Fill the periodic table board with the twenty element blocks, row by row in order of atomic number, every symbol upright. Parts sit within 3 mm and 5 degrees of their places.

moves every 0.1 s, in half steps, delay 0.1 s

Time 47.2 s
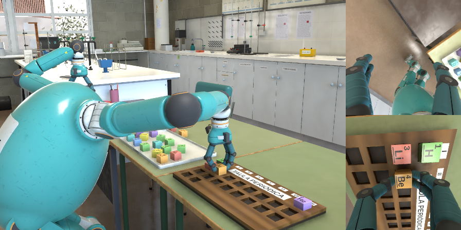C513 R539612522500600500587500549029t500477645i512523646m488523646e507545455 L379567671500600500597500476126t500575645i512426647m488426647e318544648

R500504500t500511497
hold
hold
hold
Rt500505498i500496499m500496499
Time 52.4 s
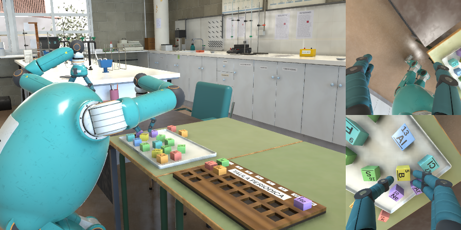C513 R462609635500600500403500525040t500471646i512528647m488528647e500558571 L379567671500600500597500476126t500575645i512426647m488426647e318544648

R500524500
R500516500t500505500i500496500m500496500
R500508500t500506500i500495500m500495500
Rt500506500i500495500m500495500
Rt500502500i500499500m500499500
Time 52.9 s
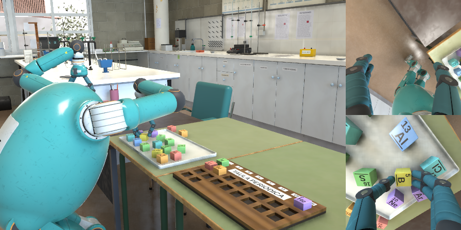C513 R462614635500600500403500525033t500475646i512525647m488525647e500561570 L379567671500600500597500476126t500575645i512426647m488426647e318544648

Rt500505498i500497499m500497499
hold
Rt500506498i500495499m500495499
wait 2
R500498500
R500496500
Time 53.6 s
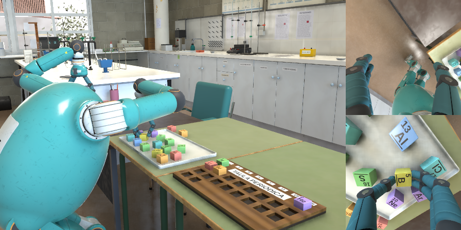C513 R462614635500600500403500525030t500476645i512524647m488524647e500561570 L379567671500600500597500476126t500575645i512426647m488426647e318544648

R500490500
R500484500
R500474500
R500468500
R500464497
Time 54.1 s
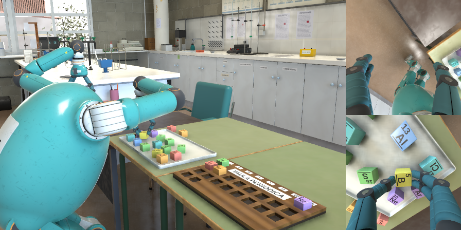C513 R462611635500600500403500525030t500476645i512524647m488524647e500559570 L380567671500600500597500476126t500575645i512426647m488426647e318544648

R504462493499502501500
R515464479500510500500
R528470460500520500500e533480468
R543482436500536500500
R559490416500550500500
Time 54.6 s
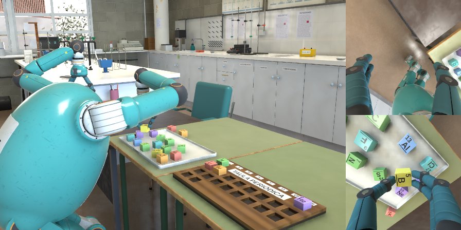C513 R465601630500600500405500532030t500476645i512524647m488524647e503554567 L379567671500600500597500476126t500575645i512426647m488426647e318544648

R572496397500560500500
R579498387500564500500e574500386
R581500381499564501500
R581500381499564501500
R581500381499564501500
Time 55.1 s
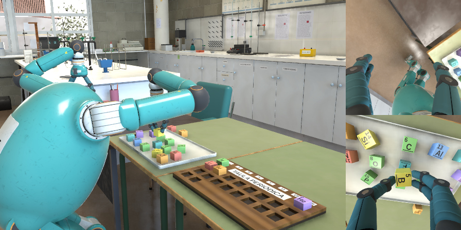C513 R484600602500600501435500576030t500476645i512524647m488524647e522554540 L379567671500600500597500476126t500575645i512426647m488426647e318544648

R581502381499566501500
R581502381499566501500e513490348
R581500381500564500500e496482346
R579498381499564499500e482484349
R579500381497564500500e467482359
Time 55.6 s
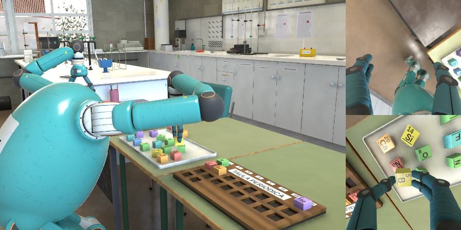C513 R506600570500600501491499600030t500476645i512524647m488524647e528553499 L380567671500600500597500476126t500575645i512426647m488426647e318544648

R580500383499564501500e453476368
R581500381500564500500e440472375
R581500381500564500500
R579504384500564500500
R576510390500562500500
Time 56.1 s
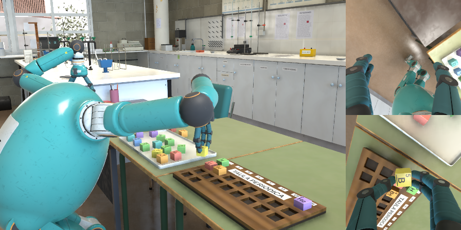C513 R527600538500600500549500587030t500476645i512524647m488524647e514546464 L379567671500600500597500476126t500575645i512426647m488426647e318544648

R570516398500560500500
R557520418499550499500
R540522441499536499500
R525522466500522500500
R512516481500510500500
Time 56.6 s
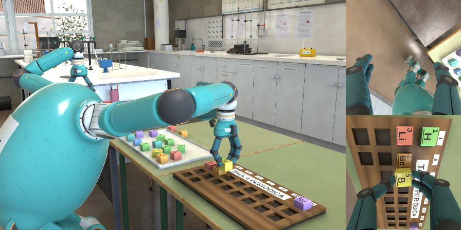C513 R544604513500600500585500553030t500476645i512524647m488524647e502541451 L379567671500600500597500476126t500575645i512426647m488426647e318544648

R506510494
R500504500499500499500
R499502501
hold
hold
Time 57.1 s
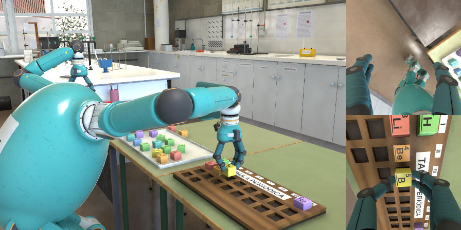C513 R545607511500600500587500549030t500476645i512524647m488524647e501541451 L379567671500600500597500476126t500575645i512426647m488426647e318544648

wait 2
R500502500t500508498i500493498m500493498
R501506499500502500500t500512497i500489497m500489497
R500508497t500513496
R500508500t500513496i500489497m500489497
R500508500
R500508500
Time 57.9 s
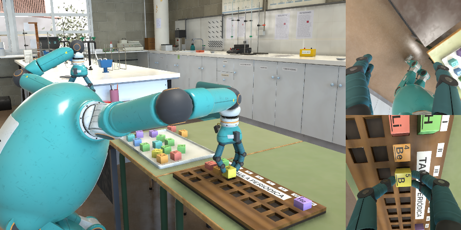C513 R545608511500600500588500548029t500477646i512523647m488523647e501541451 L380567671500600500597500476126t500575645i512426647m488426647e318544648

R500508500
R500508500
R500508500
R500508500
R500508500t500507498i500495498m500495498
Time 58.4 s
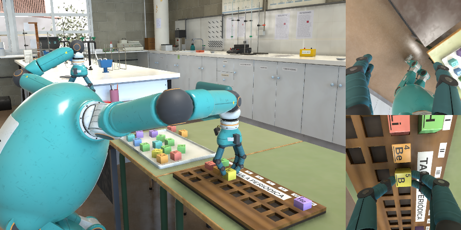C513 R545611511500600500588500548029t500477646i512523647m488523647e501542451 L379567671500600500597500476126t500575645i512426647m488426647e318544648

R500508500t500499500i500499500m500499500
R500508500t500499500i500500501m500500501
Rt500501500i500499500m500499500
Ri500499500m500499500
hold
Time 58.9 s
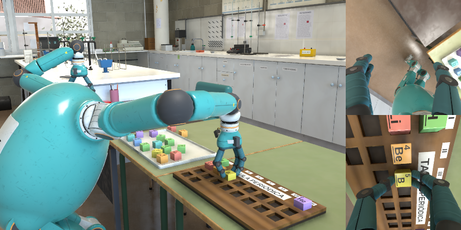C513 R545612511500600500587500548032t500475646i512524647m488524647e502542451 L379567671500600500597500476126t500575645i512426647m488426647e318544648

hold
Rt500496499i500504499m500504499
Ri500505499m500505499
Rt500496499i500505499m500505499
Rt500498500i500502500m500502500
R500498500
Ri500499500m500499500
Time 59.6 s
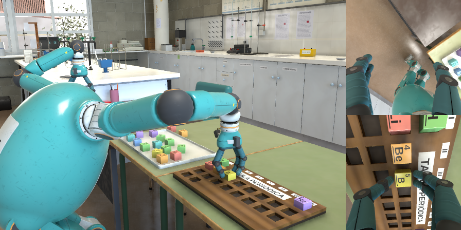C513 R545613511500600500587500548041t500471645i512529646m488529646e502542451 L379567671500600500597500476126t500575645i512426647m488426647e318544648

R500496500t500501500
R500490500m500499500
R500480500
R499470501
R492466509500496500500t500497500i500503500m500503500
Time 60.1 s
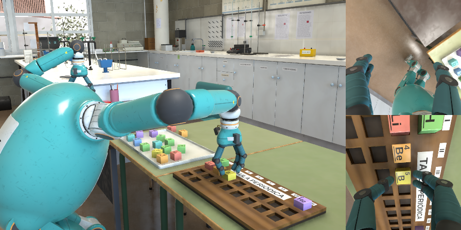C513 R545609511500600500587500548039t500471645i512528646m488528646e501542451 L380567671500600500597500476126t500575645i512426647m488426647e318544648

R481464520500490500500
R464470537500480500500
R446482559500468500500
R431490578500460500500
R419496589499454501500
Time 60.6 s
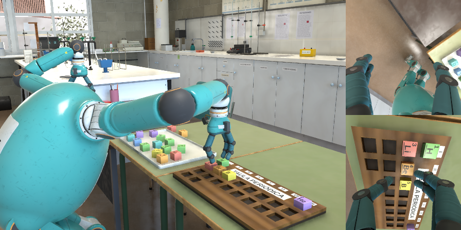C513 R536602521501600500577499564045t500469645i512531646m488530646e503542452 L379567671500600500597500476126t500575645i512426647m488426647e318544648

R412500593499452501500e555520558
R411500595500452500500
R411500598500450500500
R411502598501450501500
R411500598501452501500e553522624
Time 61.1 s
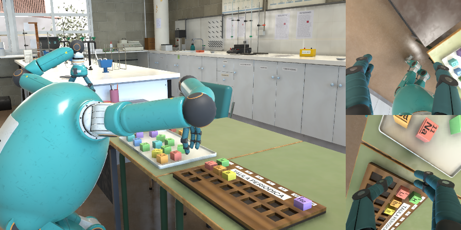C513 R512602547501600500541500591045t500469645i512531646m488530646e518548470 L379567671500600500597500476126t500575645i512426647m488426647e318544648

R411500598499452501500e545516638
R410500599499452501500
R411502598500452500500
R410506596501450501500
R410510596501450501500
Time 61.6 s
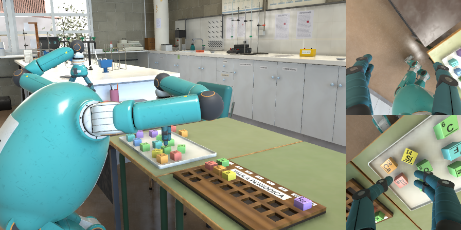C513 R488602573501600499496501600045t500469645i512531646m488530646e528553508 L380567671500600500597500476126t500575645i512426647m488426647e318544648

R415514591501452501500
R424516582500454500500e467508615
R439516566500462500500e466506590
R456512546501474501500e473506560
R474508527503484500500e484502531
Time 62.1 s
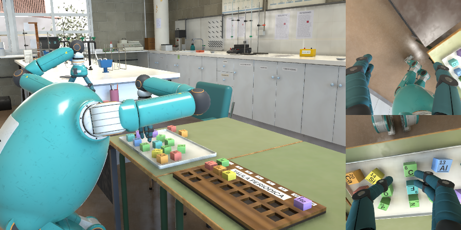C513 R468606595500600499457501590045t500469645i512531646m488531646e521556542 L379567671500600500597500476126t500575645i512426647m488426647e318544648

R489506512
R499502504
hold
R500500500
hold
hold
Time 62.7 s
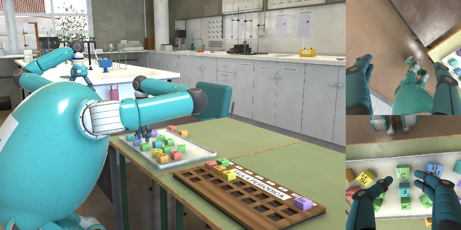C513 R466607597500600500453500588045t500469645i512531646m488531646e519557546 L380567671500600500597500476126t500575645i512426647m488426647e318544648

hold
R499510499499498501500
R499520499
R499528499500498500500
R500532500t500503500i500496500m500497500
R500528500i500498500m500498500
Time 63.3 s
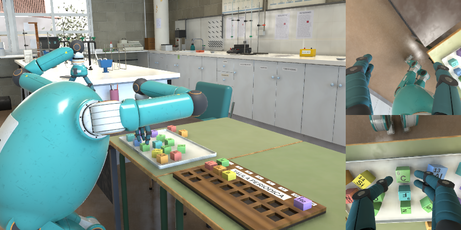C513 R466610597500600500452500588045t500469645i512531646m488531646e519559546 L380567671500600500597500476126t500575645i512426647m488426647e318544648

R500520500i500498500m500497500
R500510500t500504500i500496500m500496500
Rt500504500m500496500
Rt500504500i500496500m500496500
R500500500t500504500i500496500m500496500
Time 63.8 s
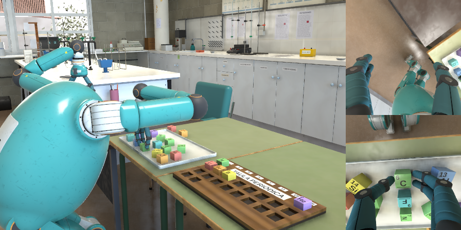C513 R465615597500600500452500588036t500473645i512526646m488526646e520562546 L379567671500600500597500476126t500575645i512426647m488426647e318544648

Rt500504500i500496500m500496500
Rt500501500i500499500m500499500
Rt500503499i500498499m500498499
hold
Rt500505498i500496499m500496499
Rt500505499
R500498500
R500496500
